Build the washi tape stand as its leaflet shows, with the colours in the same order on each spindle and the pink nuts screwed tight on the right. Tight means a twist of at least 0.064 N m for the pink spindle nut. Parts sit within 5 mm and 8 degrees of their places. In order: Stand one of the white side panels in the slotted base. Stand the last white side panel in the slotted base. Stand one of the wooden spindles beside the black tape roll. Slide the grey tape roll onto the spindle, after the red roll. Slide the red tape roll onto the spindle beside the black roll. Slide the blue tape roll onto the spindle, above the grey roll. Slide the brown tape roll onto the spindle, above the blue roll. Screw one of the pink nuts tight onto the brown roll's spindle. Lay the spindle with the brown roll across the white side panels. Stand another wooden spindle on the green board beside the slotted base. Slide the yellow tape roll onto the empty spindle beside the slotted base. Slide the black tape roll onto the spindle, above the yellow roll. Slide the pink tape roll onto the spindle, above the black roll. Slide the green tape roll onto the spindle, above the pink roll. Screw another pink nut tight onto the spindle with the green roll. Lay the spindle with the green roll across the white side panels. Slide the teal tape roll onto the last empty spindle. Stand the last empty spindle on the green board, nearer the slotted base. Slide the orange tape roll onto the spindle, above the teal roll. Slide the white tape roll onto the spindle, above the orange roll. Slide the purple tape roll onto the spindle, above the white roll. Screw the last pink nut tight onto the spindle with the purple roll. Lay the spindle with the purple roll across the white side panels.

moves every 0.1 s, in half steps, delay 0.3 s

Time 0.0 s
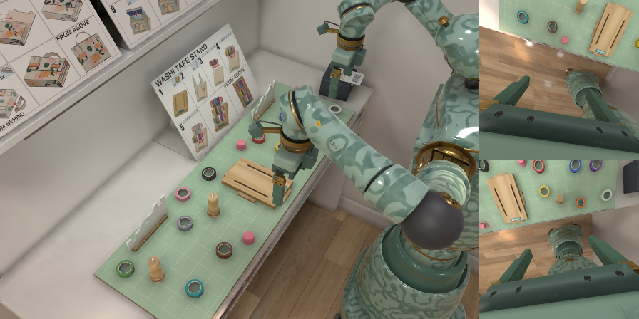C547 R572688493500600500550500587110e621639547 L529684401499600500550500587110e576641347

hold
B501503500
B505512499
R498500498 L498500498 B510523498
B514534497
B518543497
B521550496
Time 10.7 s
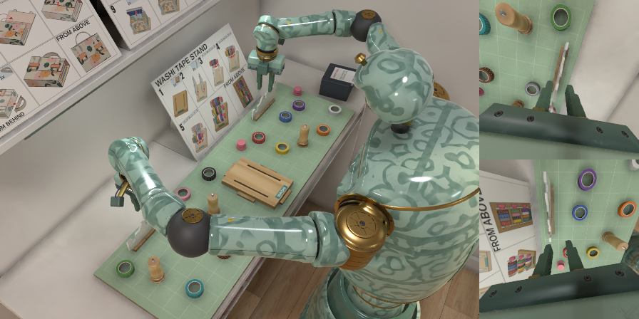C547 R523730545501600500592499461027e595668540 L437736420500600499415500553026e479674362

R500518520502510502500
hold
hold
R500498498500500500500
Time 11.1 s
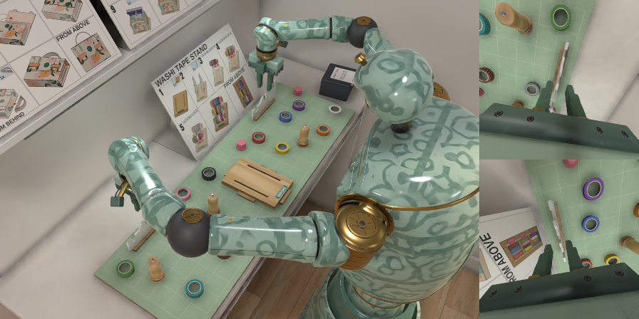C547 R524738555500600500585500447027e594673540 L437737420500600499415500553026e479674362

hold
R502504498 L500502500
R503524496 L500522498502500502500
R503546496502500500500 L502546498504500503500
R502564498 L502564498
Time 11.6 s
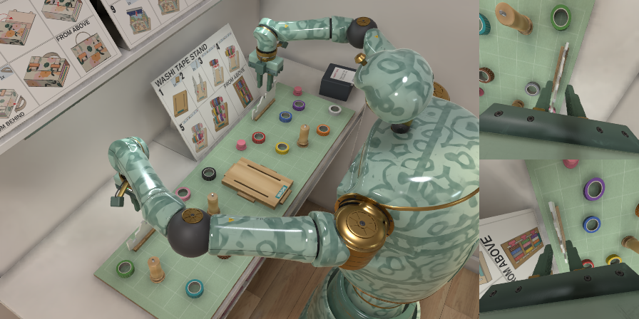C547 R523738555500600500585500447027e594673540 L437737420500600499415500553026e479674363

R502568498 L500568498
R502556498 L500556500
R502536500 L502538500
R500516500 L502518498
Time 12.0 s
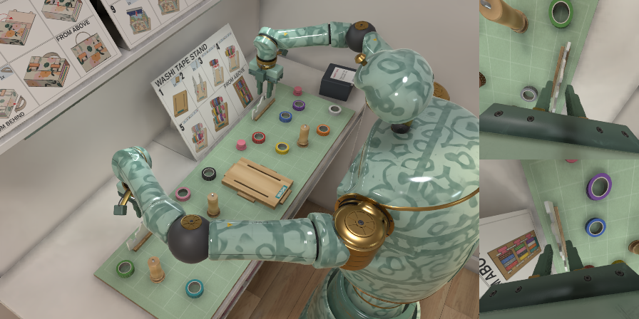C547 R524749555500600501585500447027e594680541 L437748420499600501415499553026e479681362

R500504498
hold
hold
hold
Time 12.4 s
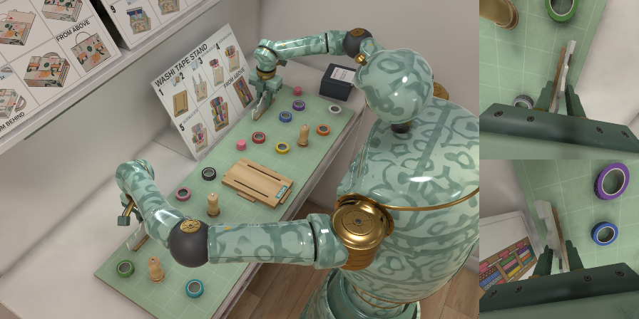C547 R524756555500600501585500447027e593682540 L437755420499600501415499553026e479684363

hold
hold
L502496498
R500496498
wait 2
R502500500
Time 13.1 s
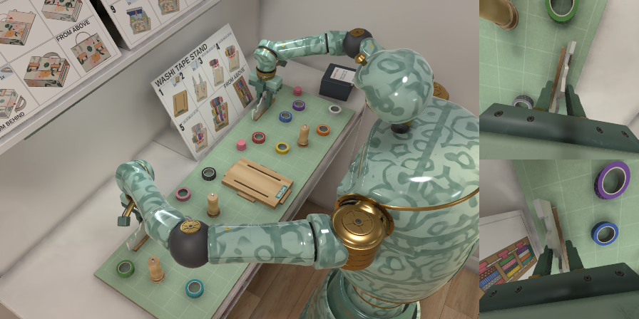C547 R524756554500600501585500447027e593682540 L437754420499600501415499553026e479684362

R502500500500500500474 L500500500500500500474
hold
hold
hold
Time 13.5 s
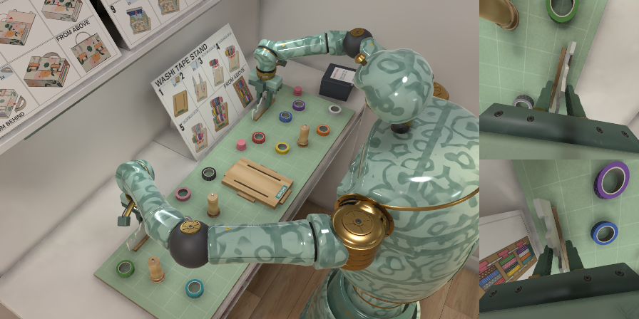C547 R524756554500600501585500447018e593682540 L437755420499600501415499553011e479684362

R500488498 L500484500
R500472498 L500460500
R502460498 L508438501502496502500
R501456494500498500500 L519430507500490502500
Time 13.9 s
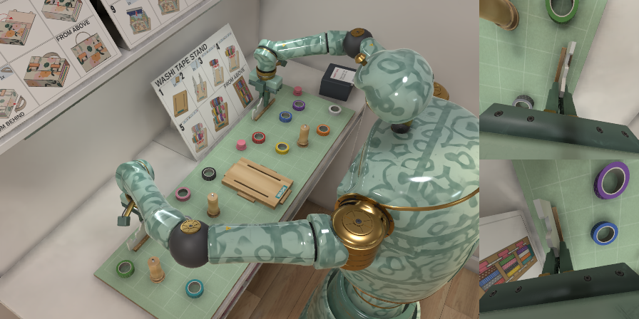C547 R524755554500600501585500447005e593682540 L437754420499600501415499553005e479683362

R501460484500492500500 L539432519500476500500
R499464473500486500500 L565438534500460498500
R499470459500478500500 L585446539500450498500
R498478443500468500500 L592454543498444498500
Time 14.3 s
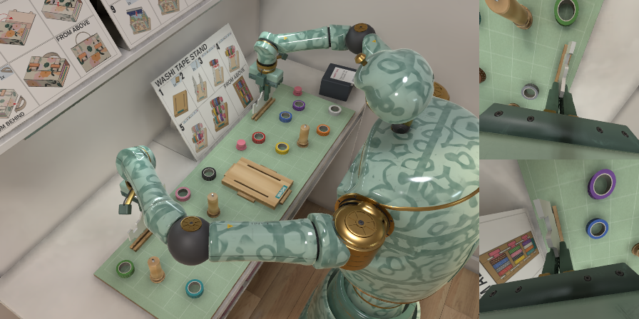C547 R524746553500600501586501449005e595677541 L441740422498600501411498545005e479676360

R498484431498462500500 L594462545498442498500
R497488424498458500500 L597468547500442498500
R497492422500456500500 L599474548500440500500
R498494420500456500500 L599478548500440500500
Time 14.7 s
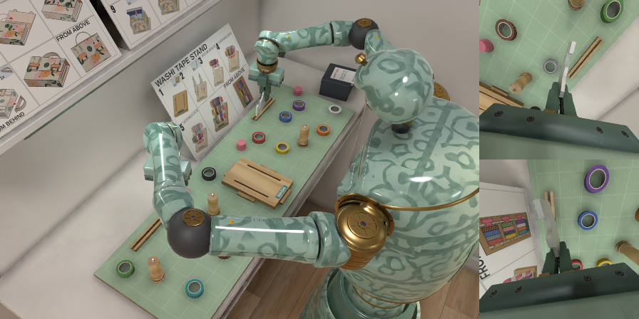C547 R523741541500600501595501470005e595674541 L460730432499600500400499505005e479671362

R498498420498456500500 L599484550500440498500
R495502422498456500500 L601492550500438498500
R497504426500460500500 L599504548500440498500
R498506431500464498500 L597518547500440498500
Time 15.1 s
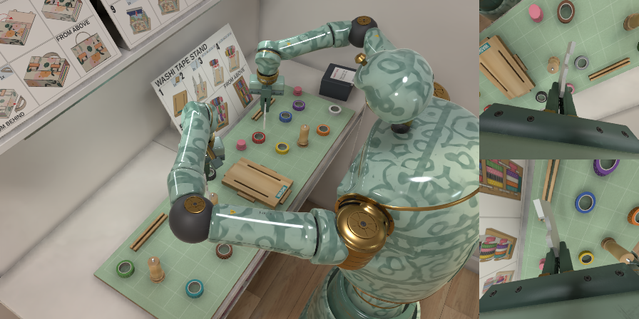C547 R523740524500600501600500503005e593672540 L482725443499600500408499461005e480671371

R498510441498468500500 L588538544502446498500
R499516457498476500500 L575560535502454498500
R499514473500486500500 L554568526500466498500
R500506488 L528562513500482500500
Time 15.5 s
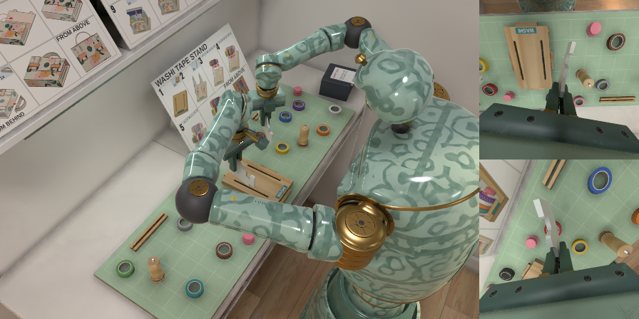C547 R522742509500600501595500531005e588672537 L502729454500600500434500425005e481676385

L512544502
L504520499
hold
hold
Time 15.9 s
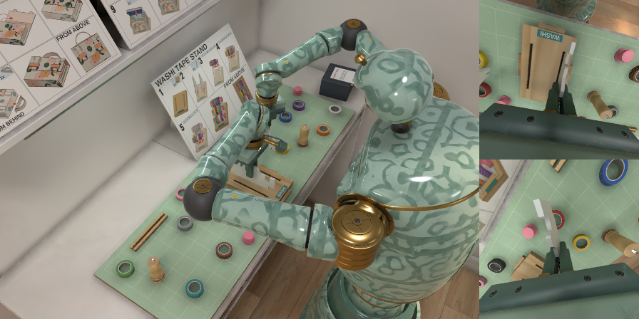C547 R522744506500600501593500537005e586673537 L509743457500600499447500415005e483686391

L500510500503500505500
L498520500507500507500
L500520500505500505500
L500516500
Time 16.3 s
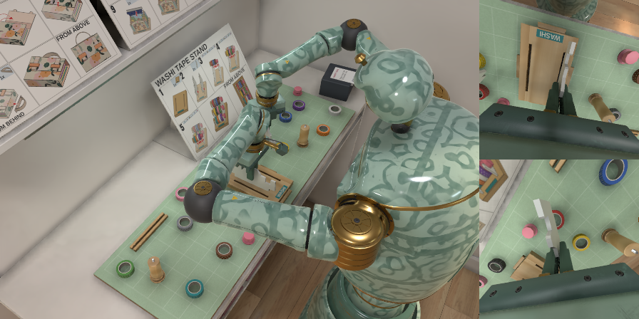C547 R522744506500600500593500537005e586673537 L509744457499600501447500416005e483687390

L500514500
L500512500
L502512498
L502514498
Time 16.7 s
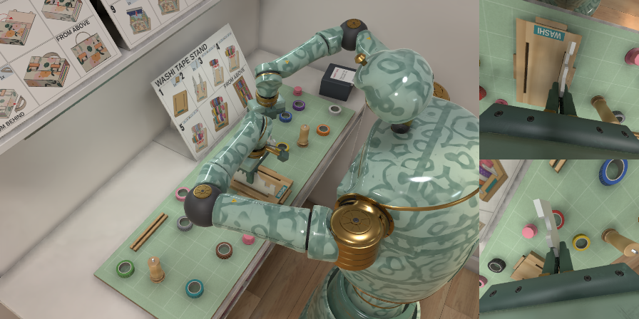C547 R522744506500600500593500537005e586673537 L509748458497600503446500416005e483689390

L500518500
L500518500
L502510498
hold
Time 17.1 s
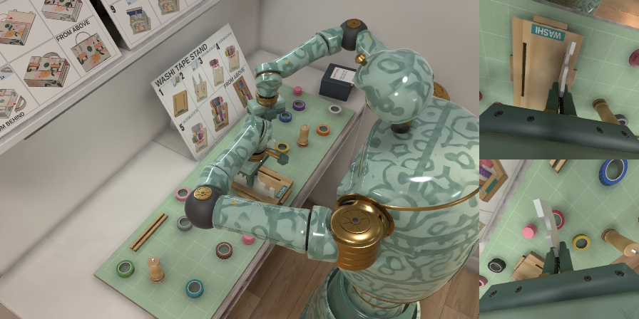C547 R522744506500600501593500537005e586673537 L509752458496600503447500415005e483692390

hold
L500504500500500500540
L500504500500500500540
L500502498500500500529
L502498498
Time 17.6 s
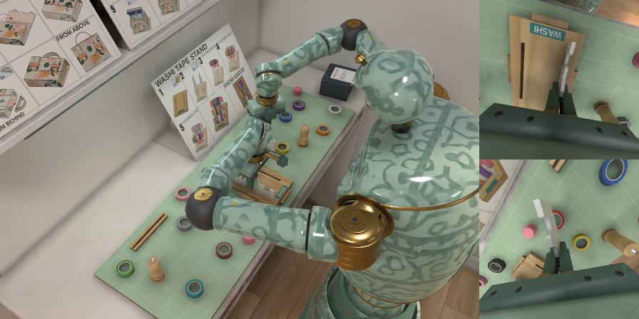C547 R522744506500600501593500537005e586673537 L509753458496600503447500415005e483692390

L502494500
L500474500
L498452498
L495442493
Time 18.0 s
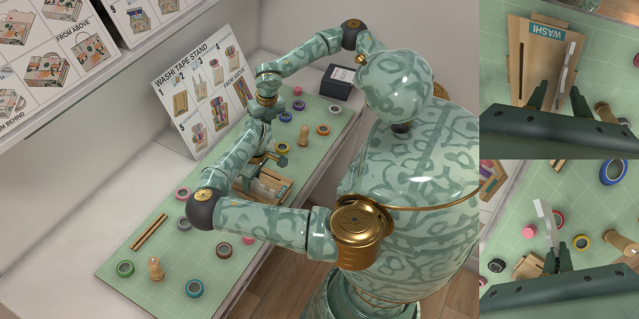C547 R522744506500600500593500537005e586673537 L509753457497600503447500415048e483692390

R501498496500498500500 L487440483500504500500
R500496480500488500500 L468450462500508500500
R499492459500478500500 L449460442498512500500
R496488442500468500500 L437470428498514500500
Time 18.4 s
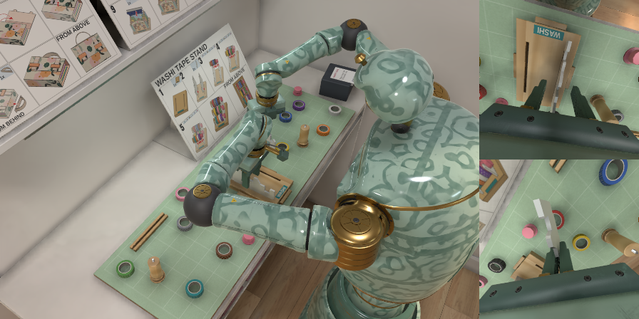C547 R522744506500600500593500537005e586673537 L508743457496600503446501416048e482685388

R498490431500462500500 L434476424498516500500
R497492424500460500500 L434480424498516498500
R497494422498458500500 L432484423498516498500
R497498426498458500500 L432486423498516500500
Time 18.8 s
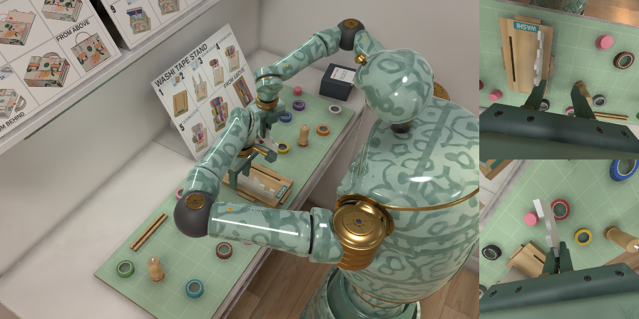C547 R522743496500600501584500554005e581671533 L497735443497600503438500421048e479679370

R497502435500462500500 L432488423496516499500
R499508449500472500500 L432490423496516499500
R500514464500480500500 L432494423498516500500
R501510482 L432494423498516500500
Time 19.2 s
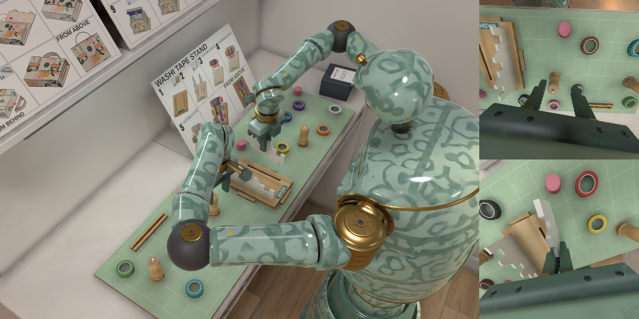C547 R521742480500600500563500577005e572670527 L482732426499600503429501430048e480676351

R501502494 L432496423498516500500
L432498423498518502500
L432502423498518502500
L434508425498516500500
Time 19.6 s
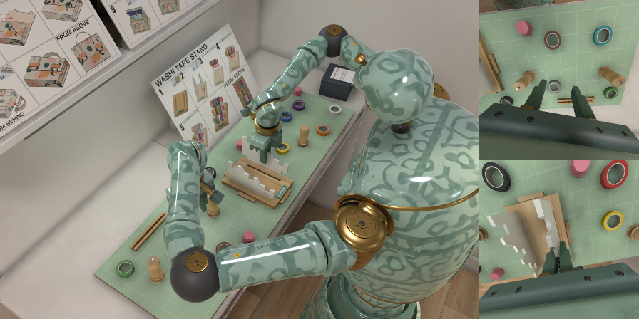C547 R521744473500600500553500585005e569671525 L467730409500600501421501439048e484675337

L439514430498514500500
L452522447498510500500
L469526466498508500500
L487516483
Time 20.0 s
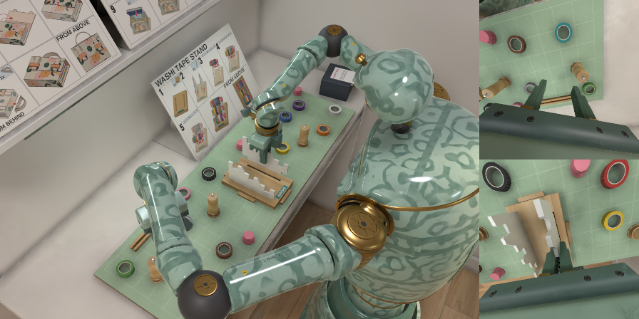C547 R521744473500600500554500584005e569671525 L453732392500600501414501450048e488676328

L497504495
hold
hold
R500500500
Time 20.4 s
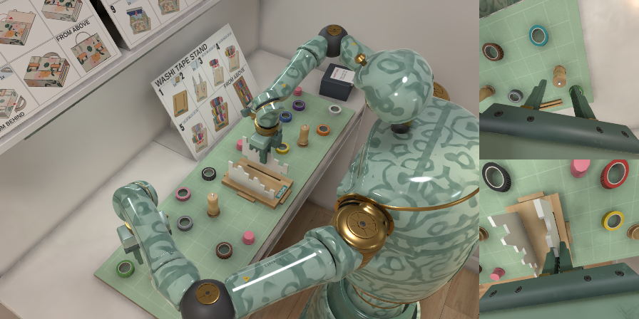C547 R521744473500600500554500584005e569671525 L447736386501600500411501454048e488677327

hold
R500500500
L502498502
hold
R502500500
hold
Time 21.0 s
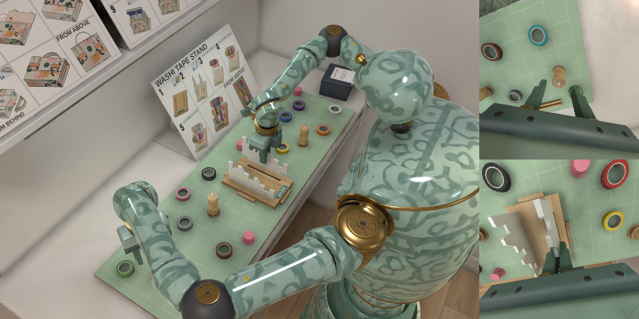C547 R521744473500600500554500584005e569671525 L447736386501600500411500454048e488677327

R502502500 L502502498
R500514498 L503516496
R501524496 L501532496502500502500
R500522498 L500542498
R502516498 L502544498
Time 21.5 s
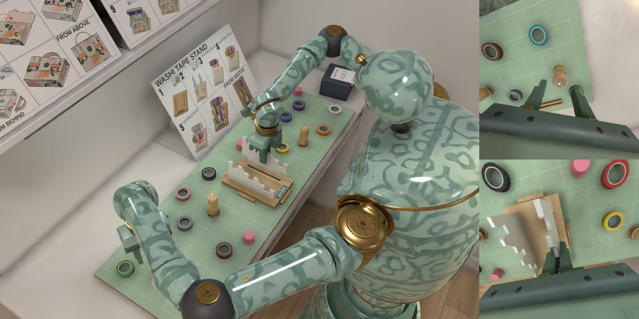C547 R521745473500600500554500584005e569672525 L447737386501600500411500454048e488677327

R502512500 L502534500
R502512500 L502524500
R500514500 L502512500
R500514498
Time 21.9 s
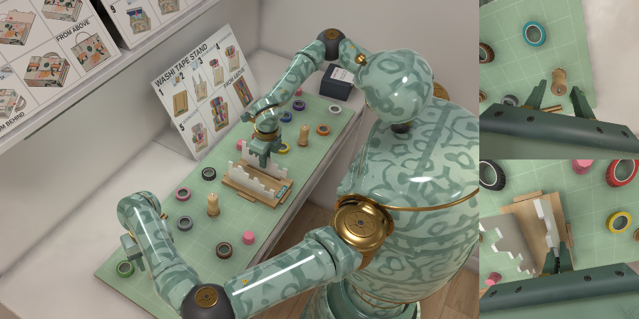C547 R521750473500600500554500584005e568674524 L447746385500600500411500454048e488681327

R502518498
R502518500
R502512500
hold
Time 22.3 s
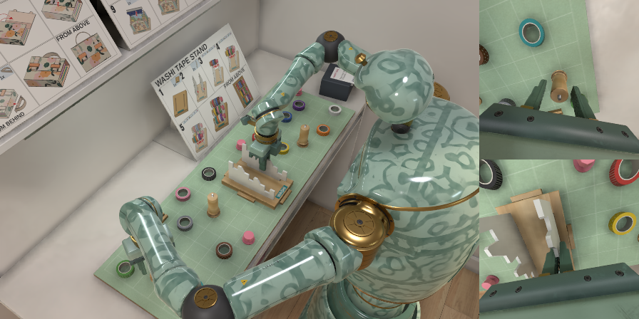C547 R521753473500600500554500584005e568676524 L447748385500600500411500454048e488681327

hold
hold
hold
R502506500502500500521 L500498500500500500460
L500498500500500500460
